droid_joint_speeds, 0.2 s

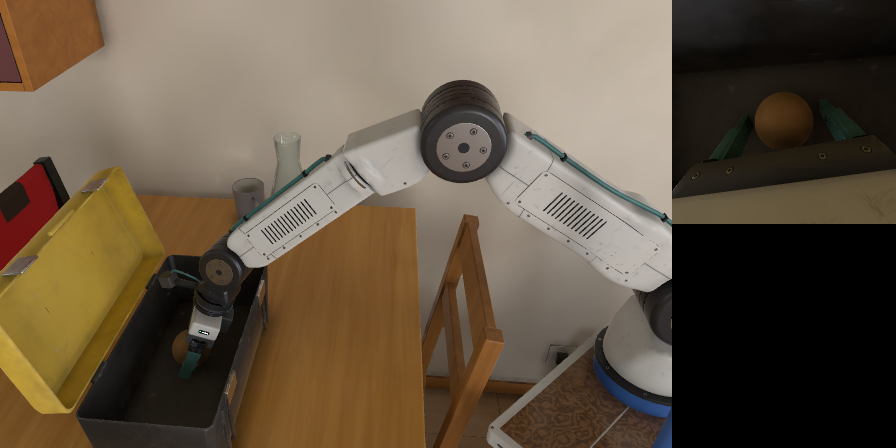R joints -43 51 81 12 24 159, 809 528 804, 25 34 -91, 81 -59 0, 93. Camera 69 784 1571, 64 -53 -55, -64 -77 0

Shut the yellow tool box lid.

[-0.01, -0.10, 0.06, -0.07, -0.05, -0.13, 0.15]
